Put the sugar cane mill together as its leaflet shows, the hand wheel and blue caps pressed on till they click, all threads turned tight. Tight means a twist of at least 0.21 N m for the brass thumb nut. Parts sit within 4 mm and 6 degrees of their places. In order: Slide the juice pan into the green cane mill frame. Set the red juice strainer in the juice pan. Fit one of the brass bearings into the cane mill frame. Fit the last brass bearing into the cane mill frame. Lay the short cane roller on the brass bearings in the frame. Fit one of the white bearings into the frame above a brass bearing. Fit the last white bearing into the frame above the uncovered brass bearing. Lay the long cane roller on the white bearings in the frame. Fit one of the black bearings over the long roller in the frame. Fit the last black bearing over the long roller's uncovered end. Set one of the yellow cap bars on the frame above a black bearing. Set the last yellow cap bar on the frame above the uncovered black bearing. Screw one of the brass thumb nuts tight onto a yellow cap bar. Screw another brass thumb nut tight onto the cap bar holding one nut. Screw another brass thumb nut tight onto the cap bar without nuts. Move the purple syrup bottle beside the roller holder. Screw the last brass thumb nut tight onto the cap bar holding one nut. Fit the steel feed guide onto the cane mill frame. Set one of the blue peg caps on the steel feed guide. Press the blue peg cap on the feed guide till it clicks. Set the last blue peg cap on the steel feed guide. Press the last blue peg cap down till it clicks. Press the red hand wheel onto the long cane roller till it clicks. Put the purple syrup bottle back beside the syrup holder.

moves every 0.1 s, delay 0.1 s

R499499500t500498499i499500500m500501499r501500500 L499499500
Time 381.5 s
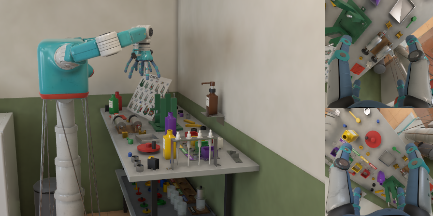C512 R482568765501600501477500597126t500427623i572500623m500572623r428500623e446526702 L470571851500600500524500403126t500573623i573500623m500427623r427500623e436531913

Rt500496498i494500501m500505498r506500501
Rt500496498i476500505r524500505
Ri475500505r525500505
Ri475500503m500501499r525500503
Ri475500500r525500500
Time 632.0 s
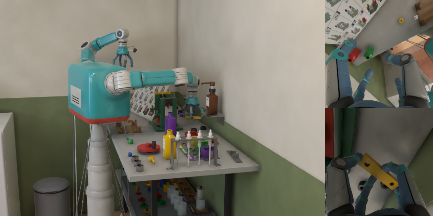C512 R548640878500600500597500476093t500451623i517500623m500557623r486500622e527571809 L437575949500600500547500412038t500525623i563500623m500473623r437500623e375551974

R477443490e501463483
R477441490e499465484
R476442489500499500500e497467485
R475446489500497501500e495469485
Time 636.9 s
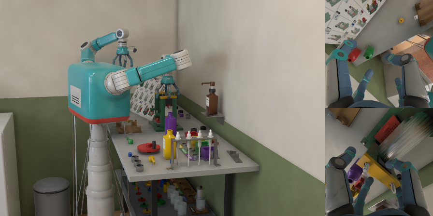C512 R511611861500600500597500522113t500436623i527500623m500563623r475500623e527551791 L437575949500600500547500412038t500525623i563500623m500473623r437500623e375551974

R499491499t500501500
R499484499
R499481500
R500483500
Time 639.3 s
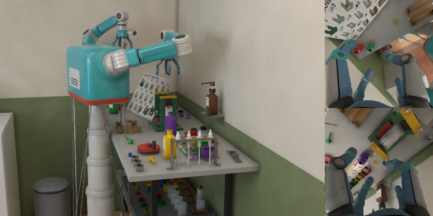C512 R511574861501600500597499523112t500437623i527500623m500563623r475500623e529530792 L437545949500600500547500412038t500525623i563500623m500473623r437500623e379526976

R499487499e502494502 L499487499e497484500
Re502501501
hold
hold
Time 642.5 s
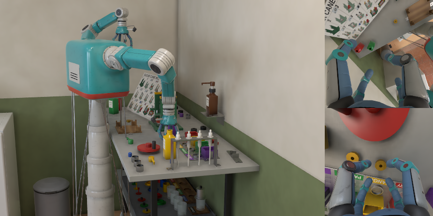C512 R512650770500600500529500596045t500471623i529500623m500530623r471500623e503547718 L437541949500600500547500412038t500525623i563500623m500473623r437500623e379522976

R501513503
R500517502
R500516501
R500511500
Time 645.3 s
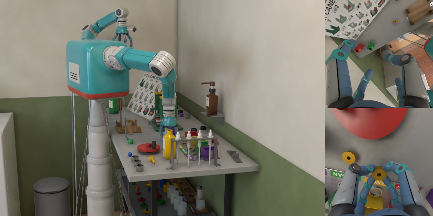C512 R513651771500600500529500596022t500483622i518500623m500519622r482500622e504548719 L437541949500600500547500412038t500525623i563500623m500473623r437500623e379522976

R499499499
hold
R499496503500496500500
R499492510500488500500
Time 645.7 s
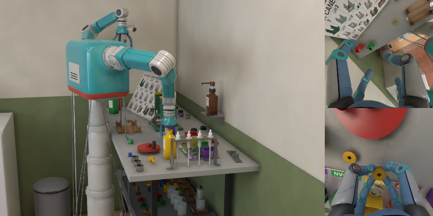C512 R513651772500600500527500596022t500483622i518500623m500519622r482500622e504548719 L437541949500600500547500412038t500525623i563500623m500473623r437500623e379522976

R498486521500477500500
R497479532500466500500e515502515
R496475540501457500500e519501519
R495473543501453500500
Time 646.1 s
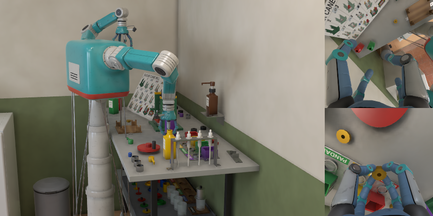C512 R512643784500600500480500598022t500483622i518500623m500519622r482500622e509549724 L437541949500600500547500412038t500525623i563500623m500473623r437500623e379522976

R495472544500452500500
R496472544500452500500
R496471544500451500500
R495472543500451500500
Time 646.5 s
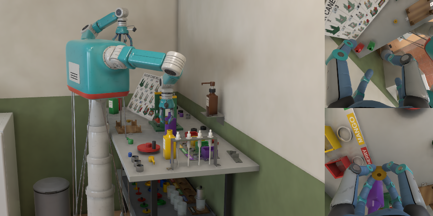C512 R510631803500600500420500561022t500483622i518500623m500519622r482500622e519550737 L437542949500600500547500412038t500525623i563500623m500473623r437500623e379522976

R495472544500451501500
R496472544500452501500e520492544
R496472544500452500500e518487545
R495472544501451500500
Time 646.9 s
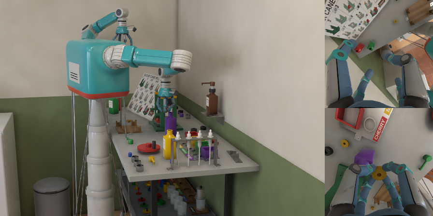C512 R508620823500600500400500492022t500483622i518500623m500519622r482500622e528547756 L437541949500600500547500412038t500525623i563500623m500473623r437500623e379522976

R495472543501452500500
R495471543500452500500
R495472543500451500500
R495472544501451500500
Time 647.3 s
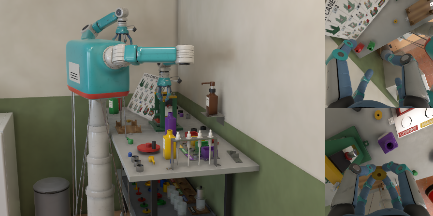C512 R506608842500600500431500428022t500483622i518500623m500519622r482500622e531541775 L437541949500600500547500412038t500525623i563500623m500473623r437500623e379522976

R496474541501454500500
R496479536500459500500
R497487527500469500500
R498495516501481500500
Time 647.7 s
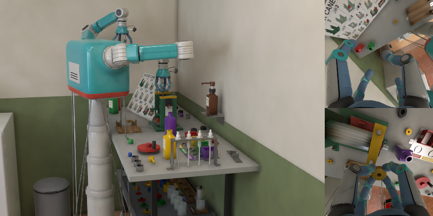C512 R504599857500600500484500401022t500483622i518500623m500519622r482500622e531538790 L437542949500600500547500412038t500525623i563500623m500473623r437500623e379522976

R499500506500492500500
R499501501500497500500
hold
hold
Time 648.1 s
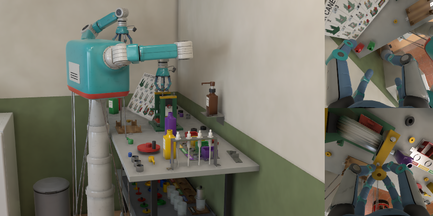C512 R504600859500600500492500400022t500483622i518500623m500519622r482500622e530539792 L437542949500600500547500412038t500525623i563500623m500473623r437500623e379522976

hold
R498500500
R497502500501500500500
R497505500
R499507500
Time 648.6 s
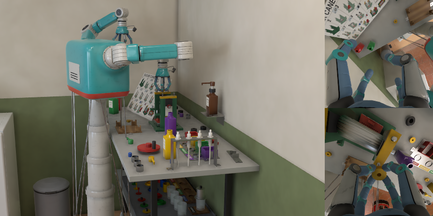C512 R503601859500600501492501400022t500483622i518500623m500519622r482500622e530540792 L437542949500600500547500412038t500525623i563500623m500473623r437500623e379522976

R499507500
R499506500
hold
R499504500500500500500
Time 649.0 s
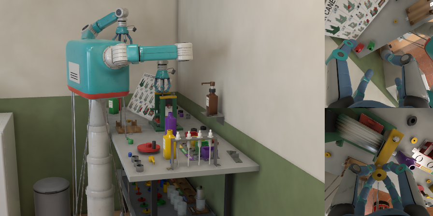C512 R503603859500600501492501400022t500483622i518500622m500519622r482500622e530541792 L437541949500600500547500412038t500525623i563500623m500473623r437500623e379522976

hold
hold
R500500499
R500498500
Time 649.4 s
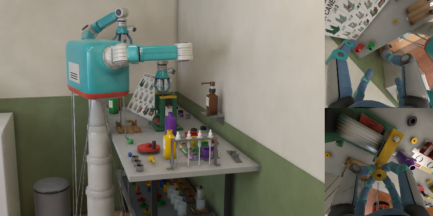C512 R503603859501600502492502400022t500483622i518500622m500519622r482500622e530541792 L437541949500600500547500412038t500525623i563500623m500473623r437500623e379522976

L500498500
R500499501
R500501500
R499503500
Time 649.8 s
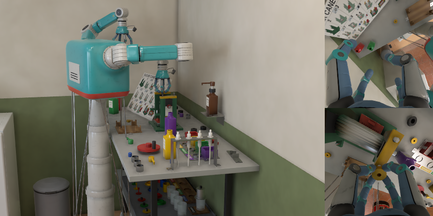C512 R504603860500600501492501400022t500483622i518500622m500519622r482500622e530541792 L437541949500600500547500412038t500525623i563500623m500473623r437500623e379522976

R499502499
hold
hold
R499499500
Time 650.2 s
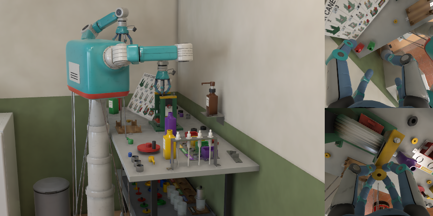C512 R504604860500600501492501400022t500483622i518500622m500519622r482500622e530541792 L437541949500600500547500412038t500525623i563500623m500473623r437500623e379522976

R499500500500497500500t500514493i478500488m500478487r522500488
R499504500500482500500m500477487
R500507499500472499500r522500487e500501500
R500505499500498500500
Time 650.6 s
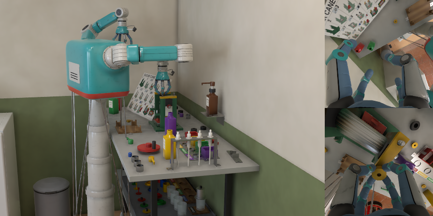C512 R504606860501600501515501401022t500483622i518500622m500518622r482500622e530542792 L437541949500600500547500412038t500525623i563500623m500473623r437500623e379522976

R499501500500534500500
R499501500500553500500
R499500499500557501500
R499500499501558501500
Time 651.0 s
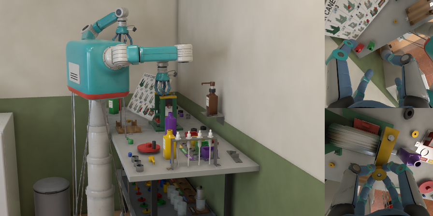C512 R504606860501600501453501412022t500483622i518500622m500518622r483500622e530543792 L437541949500600500547500412038t500525623i563500623m500473623r437500623e379522976

R499501500500557500500
R499500500500557500500e500500501
R499500500500558501500
R499501500500558501500
